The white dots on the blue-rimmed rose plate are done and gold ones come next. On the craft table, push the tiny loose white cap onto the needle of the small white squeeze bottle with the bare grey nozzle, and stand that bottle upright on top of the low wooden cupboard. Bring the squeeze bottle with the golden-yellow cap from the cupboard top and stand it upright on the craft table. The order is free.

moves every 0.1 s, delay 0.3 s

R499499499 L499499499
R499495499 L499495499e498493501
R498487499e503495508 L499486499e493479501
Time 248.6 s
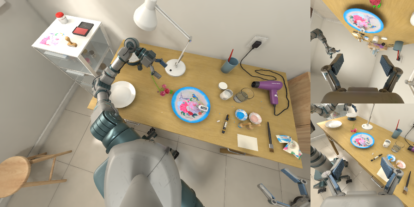C569 R600613225460542582587489548096e587649140 L508627352578546457537522590096e411647339

R498479499501500499500e503491512 L498478499501500499500e490468500
R498476499e503485510 L498476499e491465500
R499477499e502482507 L498478499e493468500
R500483500e500485506 L500484500e495472499
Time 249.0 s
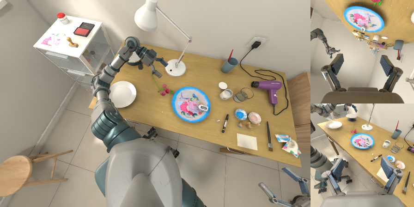C569 R601612227460542582587488548096e589651143 L510626353578546457537522590096e411646340

R500492500499500501500e500492506 L500493500499500501500e495481500
R500498500 Le498492501
hold
hold
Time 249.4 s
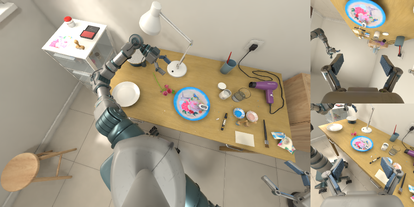C569 R606613231460542582587488548096e595654152 L515627358578546457537522590096e412641345

hold
R499503506499501499496 L506501495502500500497
R499509515497501499487 L514506491503500500492
R500516524494502499500 L523510486503501501500
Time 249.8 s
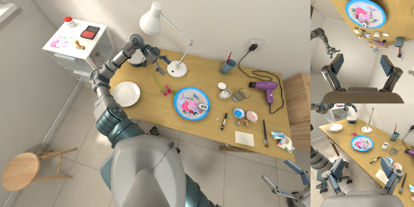C569 R606613232460542582587489548096e595654152 L514627358577546456537523590096e411639345

R501521531493503498487 L530512481504501501494
R501524536492503498500 L535514478505501501500
R500526538492503498486 L537516477506501502494
R501527539492504498500 L539517476506501502500
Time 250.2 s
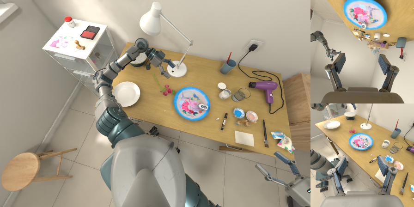C569 R607619240462548579588491547081e596652153 L522631354576548457538519590086e415641346

R501528540491504497487 L540517475506501501493
R501527541491504497500 L539517476506501501500
R500527541492504498487e514504537 L539517476506500502494
R500527540492504498500e511511542 L539517476506500502500
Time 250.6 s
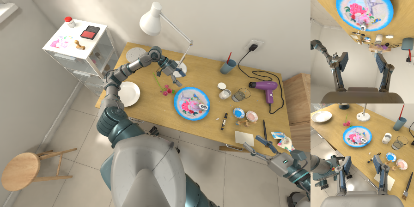C569 R607631257467558574589495544060e601646155 L539639344574554460539513591074e428646349

R500527539492504498489 L538517476506501501494
R500529537492504498500 L537519477505501501500
R499531535493503497495 L536521478505501501497
R498533529495503498500 L532524481504500501500
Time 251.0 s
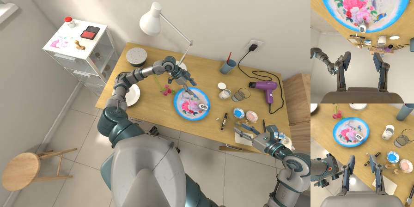C569 R608644275472569567591498541039e608646170 L556647334572560464540506591061e444651350

R498535522496502499500 L527528483504500501500
R498537514498501499500 L518532488
R497535508 L510533493
R496527504 L505526497
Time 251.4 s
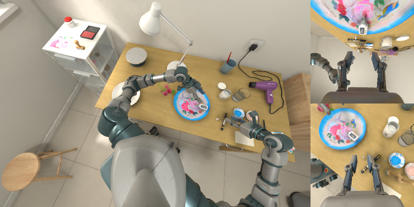C569 R608659289476576561593500537028e609651184 L572657325570563467541501591054e459655347

R497517502 L503517498
R499508501 L500508499
hold
L498499500
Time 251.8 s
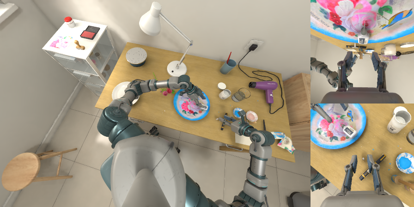C569 R607672292476576560593500537028e605657186 L576670322570564468542500591054e462660343

L499499500
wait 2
R498497499 L498497499
R498496499
hold
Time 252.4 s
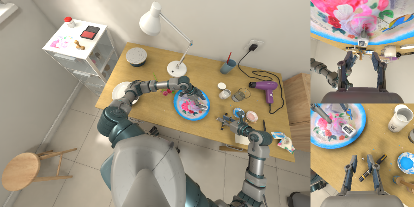C569 R607674293477576560593500536028e605658186 L577672322570564468541499591054e462662342

R499498500
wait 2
R498506504 L503506499501500501500
R498515507499501500500 L507514498501500502500
R498520508 L509520497501500503500
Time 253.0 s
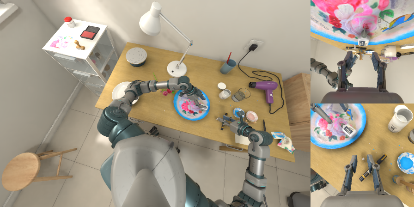C569 R607673293477576560593500536028e605657186 L576671322570564468541499591054e462661342

R499520506 L509521497501500503500
R499517503 L506519498
R499513500 L501513498
R499506500 L499506499
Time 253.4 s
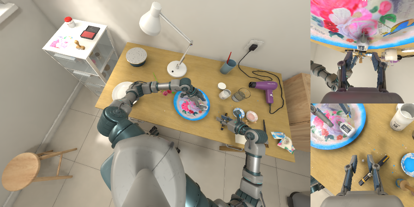C569 R607679295477577560593500536028e603659188 L579677321568566469542500591054e465663341

L498501500500500500500
R499498500
hold
R499498499500500499472 L499498500500500500480
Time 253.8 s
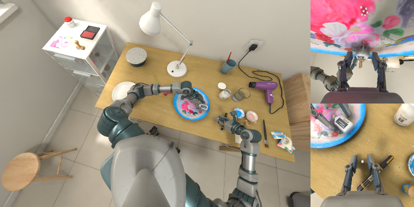C569 R607686296477577560593500536028e602662188 L581684320567567469542500591054e466664339

hold
hold
hold
hold
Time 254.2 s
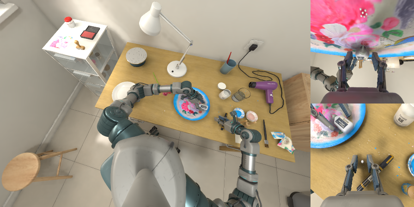C569 R607686296478577560593500536019e602661188 L581684321567568469542500591051e466664339

hold
L499498500500500500496
R498493500 L499493500
R498486500 L499486500
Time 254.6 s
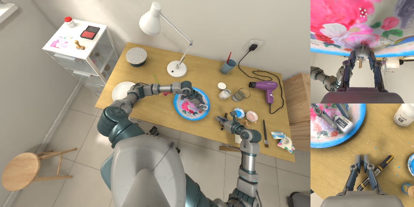C569 R607686296478577560593500536007e602661188 L581684321567568469542500591036e466664339

R499481500 L499481500
R499479500 L499479499
R499482500 L499482499
R499486500e501499506 L499486500
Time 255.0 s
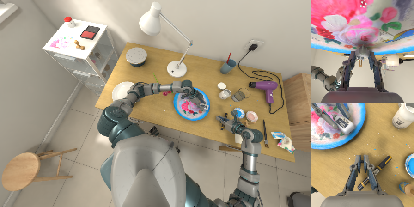C569 R606682296478577560593499536007e602661188 L581680321567568469542500591036e466663340

R499492500 L499492500
hold
hold
R499493498 L500497499496495503500
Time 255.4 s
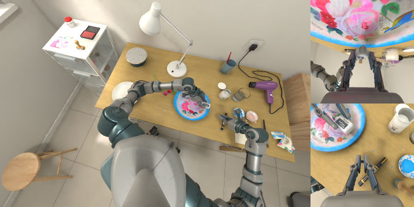C569 R607676296478577560593499536007e604659189 L581674321567568469542500591036e468661341

R499487497 L502495497490489507500
R499481495500500501500 L504492496485483512500e518501494
R498477494 L506491495481478516500
R498472493 L507490494478475518500
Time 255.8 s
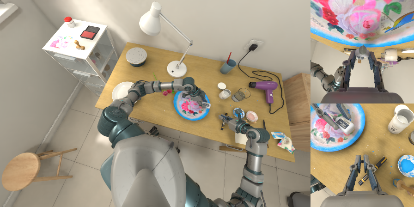C569 R607674295478577560593499536007e604659189 L581674320566568470537506593036e468661341

R499467492 L507489494476473520500
R499466492 L507490494476472520500
R498468493 L507491493476472520500
R498473494 L508494492476472520500
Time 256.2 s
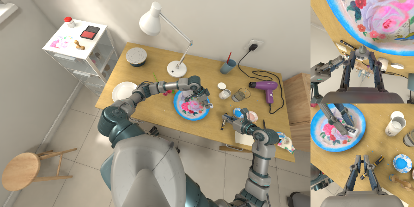C569 R606664293477577560593500536007e606655189 L584670318559575469500539592036e477661339

R498477495 L508496491476472519500
R498482496 L509499490476472519500
R498488498 L509501490476472520500
R497495501 L510504489476472520500
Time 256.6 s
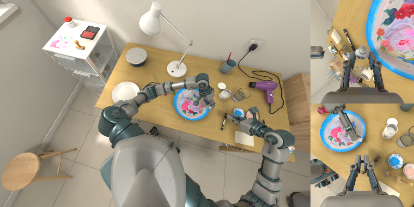C569 R606652290477577560593500536007e610650189 L588668315549579463450560562036e487658335

R496501505 L510506488476472519500e517504481
R495506508501500500500 L511508488476472519500e516506479
R494508510 L511510488476473519500
R494509511 L511510487476473519500
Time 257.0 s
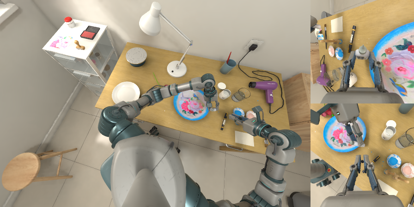C569 R606648290477577560593500536007e611648190 L593669311543578454416553512036e495659329

R495510512 L511509488478474518500
R495510510 L509510490482478515500
R495508507 L506510493486483511500
R496507505 L502511496492491506500
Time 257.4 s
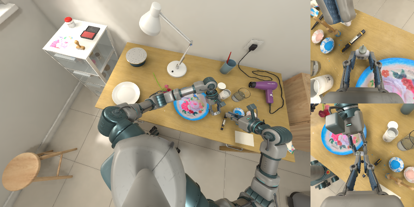C569 R604653294477576560593500536007e610650193 L598674305542571444410521461036e501662321

R497507504 L499510499498497502500
R497506503 L499505500
R497504503 L499501500500500500500
hold
